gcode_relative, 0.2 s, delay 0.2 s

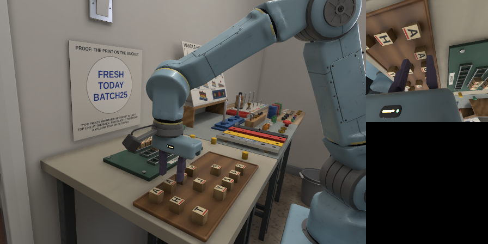R 437 281 54, 0 0 -100, 100 0 0, 35. Camera 171 663 291, 50 -83 -25, -84 -53 8

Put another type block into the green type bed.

G91 G1 X0.8 Y-1.0 Z-8.1
